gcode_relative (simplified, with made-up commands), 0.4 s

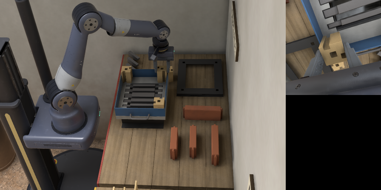R 465 234 162, -1 1 -100, -100 -1 1, 44. Base. Camera 642 -1259 1465, -13 71 -69, 99 11 -8

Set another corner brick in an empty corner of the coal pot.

G91 G1 X-0.9 Y0.0 Z-2.3 A-0.1 B0.2 C0.0 S33.8
